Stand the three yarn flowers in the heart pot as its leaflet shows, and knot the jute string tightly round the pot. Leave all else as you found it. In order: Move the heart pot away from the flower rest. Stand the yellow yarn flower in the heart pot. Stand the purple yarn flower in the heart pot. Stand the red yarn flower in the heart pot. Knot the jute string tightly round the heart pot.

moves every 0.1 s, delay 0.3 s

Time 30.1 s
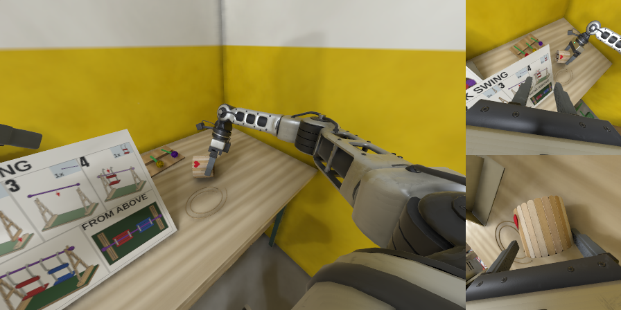C536 R478601363471591471502530595104e552548332 L429527295510571570599500486044e378519209

R492504501513494473500
R493504501512494476500
R495502501509496482500
R497501501506498488500
hold
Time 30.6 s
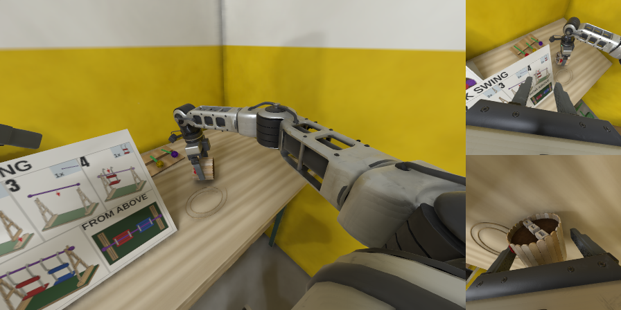C536 R474603363523597493501507600104e525541331 L429527295510571570599500486044e379519210

R499501500
hold
hold
hold
hold
R500501499500500500497
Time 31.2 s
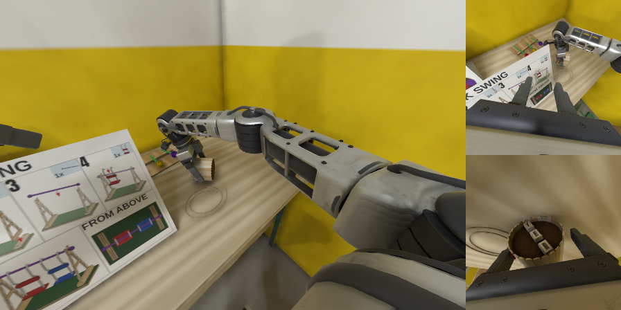C536 R473603364537593501498500600104e513541326 L429527295510571570599500486044e378519209

R500502497500501500495
R500502496
R499502496500501500477
hold
hold
R500501499
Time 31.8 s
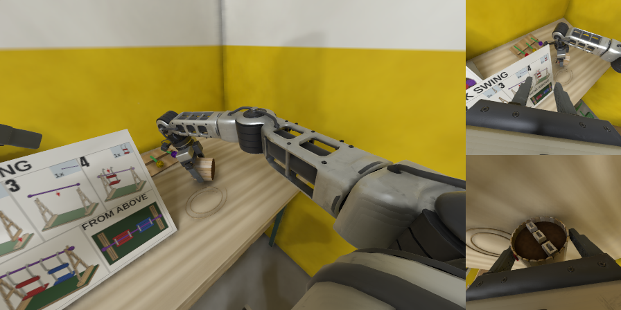C536 R473604362537593500499500600087e514541327 L429527295510571570599500486044e378519209

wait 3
R499497499499500503500
R498491499499500508500
R498484502500501515500
R500480503500501522500e549486516
R502484505500501529500
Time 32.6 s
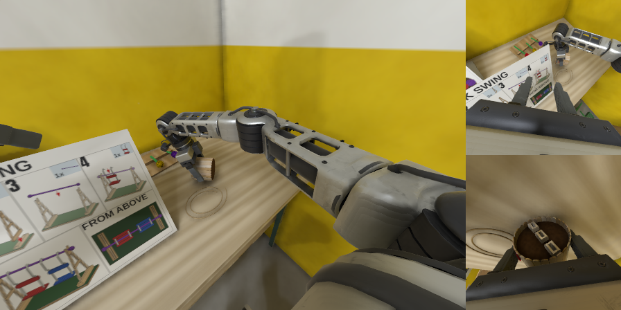C536 R473604362536593500500500600087e515541327 L429528295510571570599500486044e379519209

R504490506500501534500
R506495507500501535500
R507495508500501536500
R507494508500501536500
R508494508500501536500
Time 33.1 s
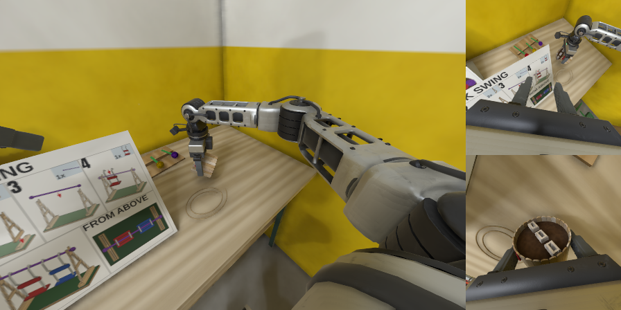C536 R473598364493600501501499600087e542539333 L429528295510571570599500486044e378519209

R507494508500501537500
R506495507500501536500
R505500506501501532500
R503506505501501527500
R502509503501501519500
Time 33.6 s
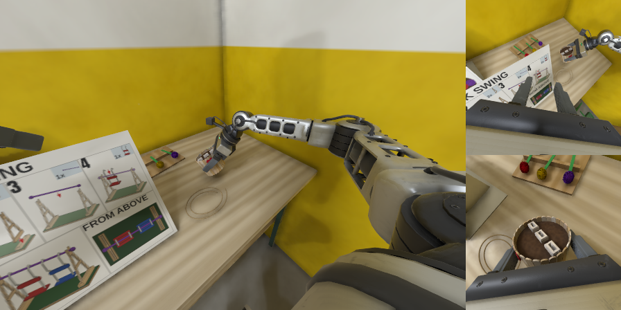C536 R476596367438579502503500600087e573549326 L429528295510571570599500486044e378519209

R500507502501501512500
R499502500500501506500
R500500500
hold
hold
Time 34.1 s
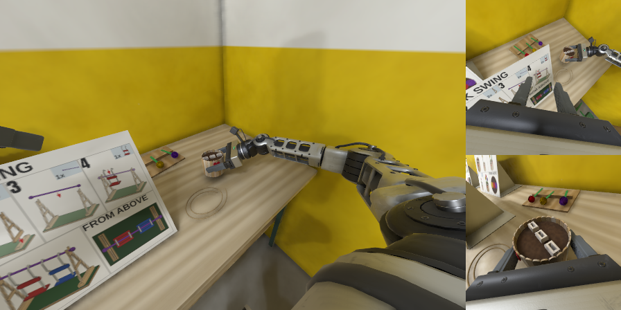C536 R478598369408539505505500600087e580563319 L429528295510571570599500486044e378519209

R500500500
R500502500
R500505499
R500506499
R500505500
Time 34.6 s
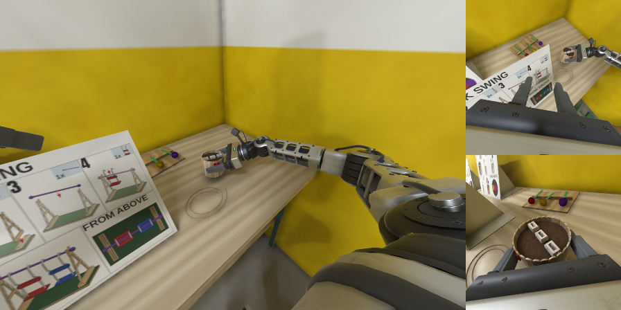C536 R478599370408538505505500600087e580563318 L429528295510571570599500486044e378519209

R500505500500500500521
hold
hold
R500501499
hold
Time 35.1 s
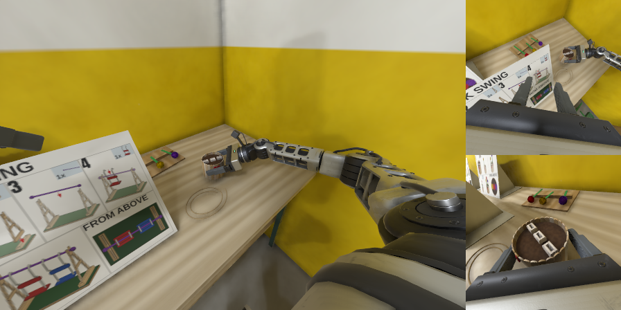C536 R478601370407537505506500600108e580565318 L429528295510571570599500486044e378519209

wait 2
R505499500
R512496500
R522492499
R530488499
R534484499
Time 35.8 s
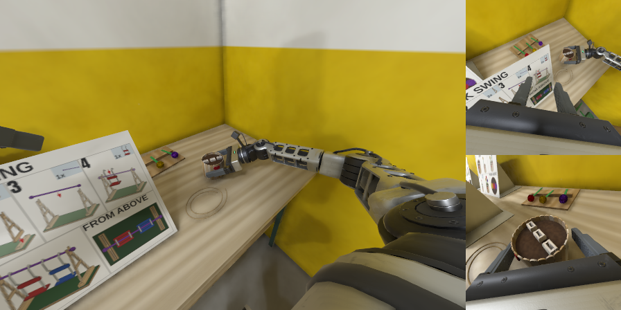C536 R478601369407538505505500600108e580565318 L429528295510571570599500486044e378519209

R533478499
R529471499
R520468499500500499500
R494477501498503493500
R469489503497506486486
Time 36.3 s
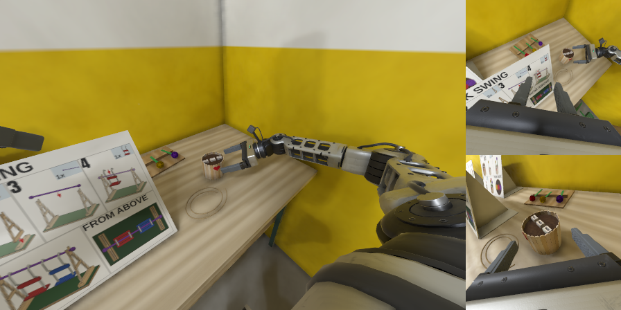C536 R494594369407538505506500600108e591558313 L429528295510571570599500486044e378519209

R455497504498506487500
R453501505499505491474
R448504504499504492500
R443503504499504493487
R439502504499504493500e446496524
